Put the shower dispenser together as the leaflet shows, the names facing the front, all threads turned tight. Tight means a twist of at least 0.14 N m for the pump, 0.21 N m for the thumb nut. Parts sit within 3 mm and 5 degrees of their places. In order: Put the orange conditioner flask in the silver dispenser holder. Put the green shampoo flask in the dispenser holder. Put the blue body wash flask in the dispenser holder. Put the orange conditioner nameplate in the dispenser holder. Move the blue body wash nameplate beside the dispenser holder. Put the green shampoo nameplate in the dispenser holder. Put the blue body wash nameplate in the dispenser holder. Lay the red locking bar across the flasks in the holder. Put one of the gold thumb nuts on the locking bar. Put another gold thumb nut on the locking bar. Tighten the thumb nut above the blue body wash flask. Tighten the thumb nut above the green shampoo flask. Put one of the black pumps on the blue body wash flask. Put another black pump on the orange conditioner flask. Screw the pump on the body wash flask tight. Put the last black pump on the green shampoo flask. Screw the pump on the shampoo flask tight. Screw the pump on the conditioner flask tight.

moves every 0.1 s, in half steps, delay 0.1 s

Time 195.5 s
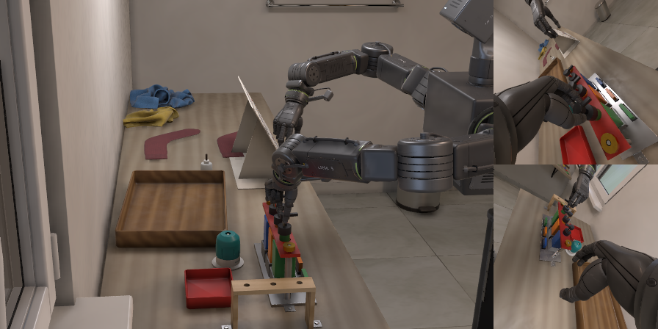C520 R532651692499600500453499412054t513506604i520573605m505572605r492534556l482533550e598606762 L524663607495600499512500401014t512475605i520448605m505449605r492464547l482465543e580604534

L502516498
hold
Li498507499m500505499
hold
Li499507498m500506498
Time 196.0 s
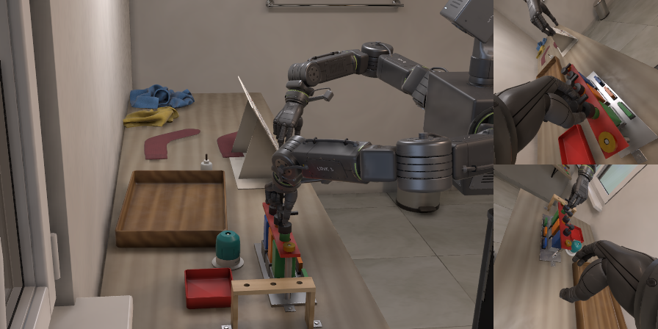C520 R532651692499600500453499412054t513506604i520573605m505572605r492534556l482533550e598606762 L524665607496600498512498401004t513468603i519450605m505452604r492464547l482465543e579604535

Lt501497499
hold
Lt500496499
L504498498t500494499i499504499
Le500492502
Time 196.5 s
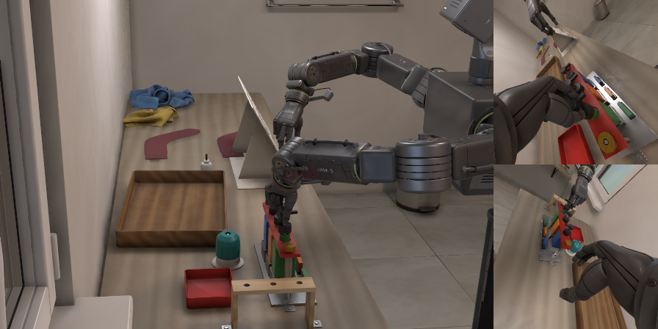C520 R532651692499600500453499412054t513506604i520573605m505572605r492534556l482533550e598606762 L524665607495600498512498401004t513469603i520451604m505454604r492464547l482465543e579605535

Re498490498
hold
hold
hold
hold
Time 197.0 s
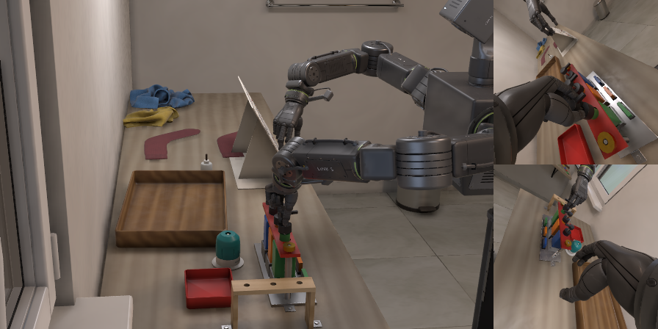C520 R532651692499600500453499412054t513506604i520573605m505572605r492534556l482533550e598605762 L524665606495600498512498401004t513469604i520451604m505454604r492464547l482465543e579603535

L502494490518494492500
L504492482534490484500
L504492480534490484500
Lt500492497i499506498m500504499
Lt500493498i499505498
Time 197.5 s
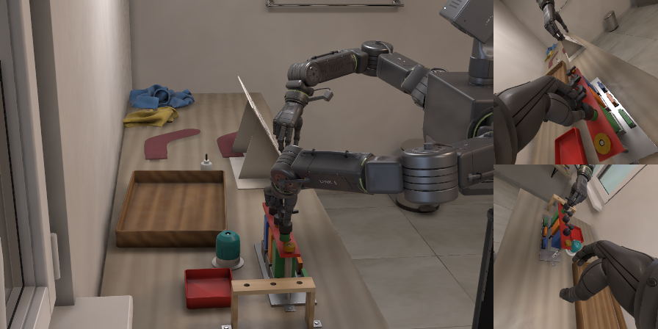C520 R532651692499600500453499412054t513506604i520573605m505572605r492534556l482533550e598605762 L524664605502599512517511402004t513469604i520451605m505454604r492464547l482465543e582608532

hold
hold
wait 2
Lt500492497i499505498
hold
L502500502t500491497m499504498
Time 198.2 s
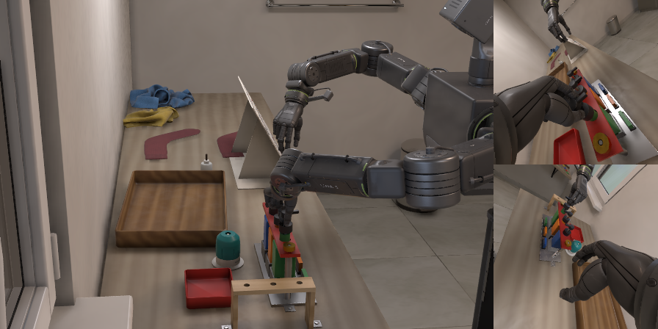C520 R532651692499600500453499412054t513506604i520573605m505572605r492534556l482533550e598605762 L525664605503599514518513402003t513469604i520451604m505454604r492464547l482465543e583609531

L502502502i499506498
hold
L502500500m500504498
Lt500494498i499505499m501503499
hold
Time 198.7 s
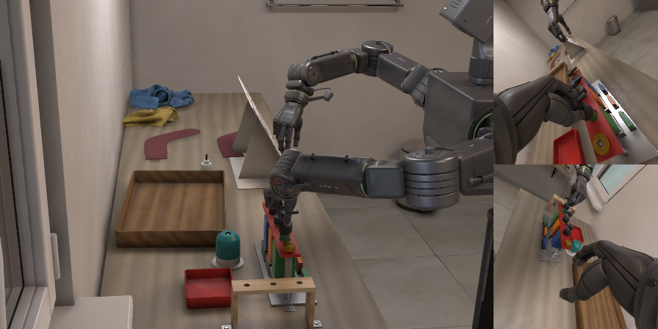C520 R532651692499600500453499412054t513506604i520573605m505572605r492534556l482533550e598605762 L524664605503599514518513402003t512469603i520451604m504455604r492464547l482465543e582610531

hold
L504500500498506508500t500493498
L506502500498510512500
L506504500498510512500
L504506500498506508500t500492498m499504498
